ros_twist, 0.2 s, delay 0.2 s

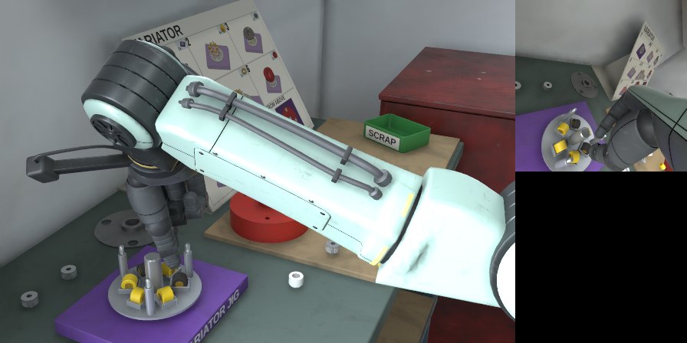R 614 -23 896, -8 -9 -99, 57 -82 3, 3, tips 19 40 149, 21 72 150, 8 52 90, -13 48 80. Camera 238 451 1278, 44 -79 -43, -88 -48 0

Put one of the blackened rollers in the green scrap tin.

twist: {linear: {x: -0.008, y: -0.008, z: -0.082}, angular: {x: 0.00, y: 0.00, z: 0.00}}
gripper: {position: 0.003}
thumb: {thumb_x: 0.000, thumb_y: 0.000, thumb_z: 0.000}
index: {index_x: 0.000, index_y: 0.000, index_z: 0.000}
middle: {middle_x: 0.000, middle_y: 0.000, middle_z: 0.000}
ring: {ring_x: 0.000, ring_y: 0.000, ring_z: 0.000}
